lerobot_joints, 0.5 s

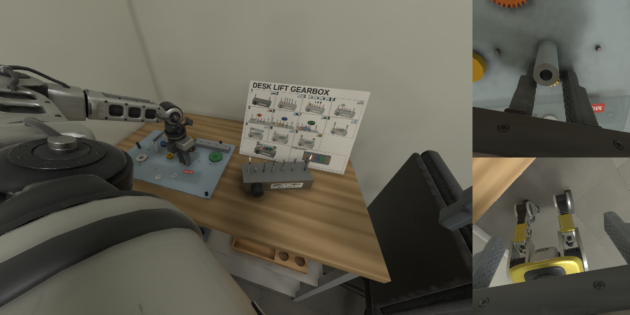R joints 110 34 -71 118 -60 107 -88, 300 -100 324, 0 0 -100, 0 -100 0, 110. L joints 66 101 -92 103 -91 64 15, 274 528 23, 0 0 -100, 22 -97 0, 28. Torso joints 439. Base. Head 45 43. Camera 99 59 467, 52 52 -68, 71 -71 0
{"right_j1.pos": 110.3, "right_j2.pos": 33.9, "right_j3.pos": -71.2, "right_j4.pos": 117.8, "right_j5.pos": -59.8, "right_j6.pos": 107.1, "right_j7.pos": -88.5, "right_grip.pos": 100, "left_j1.pos": 66.3, "left_j2.pos": 101.3, "left_j3.pos": -92.2, "left_j4.pos": 103.1, "left_j5.pos": -91.0, "left_j6.pos": 64.4, "left_j7.pos": 14.8, "left_grip.pos": 25, "t1.pos": 438.9, "forward.pos": 0.0, "left.pos": 0.0, "turn_left.pos": 0.0, "pan.pos": 45.1, "tilt.pos": 42.9}

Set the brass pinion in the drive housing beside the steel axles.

{"right_j1.pos": 110.3, "right_j2.pos": 33.9, "right_j3.pos": -71.2, "right_j4.pos": 117.8, "right_j5.pos": -59.8, "right_j6.pos": 107.1, "right_j7.pos": -88.5, "right_grip.pos": 100, "left_j1.pos": 66.3, "left_j2.pos": 101.3, "left_j3.pos": -92.2, "left_j4.pos": 103.0, "left_j5.pos": -91.0, "left_j6.pos": 64.4, "left_j7.pos": 14.8, "left_grip.pos": 0, "t1.pos": 438.9, "forward.pos": 0.0, "left.pos": 0.0, "turn_left.pos": 0.0, "pan.pos": 44.9, "tilt.pos": 42.9}
